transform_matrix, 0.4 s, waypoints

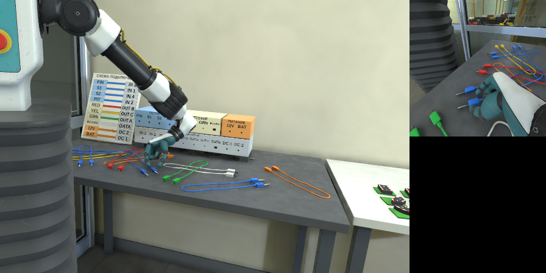R 234 -444 30, -55 28 -79, 45 89 1, 16, tips 15 25 125, 15 68 125, 6 44 74, -10 40 66, -22 39 60. Base. Camera -805 -173 395, 88 -41 -23, -41 -91 6
matrix: -0.703 0.455 -0.546 0.234 0.356 0.891 0.284 -0.444 0.615 0.005 -0.788 0.030; gripper: 0.016; thumb: 0.015 0.025 0.125; index: 0.015 0.068 0.125; middle: 0.006 0.044 0.074; ring: -0.010 0.040 0.066; little: -0.022 0.039 0.060
base: 0.000 0.000 0.000

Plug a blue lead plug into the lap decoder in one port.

matrix: -0.703 0.455 -0.546 0.233 0.355 0.891 0.284 -0.439 0.616 0.005 -0.788 0.013; index: 0.015 0.069 0.125; middle: 0.006 0.044 0.073; little: -0.021 0.039 0.060
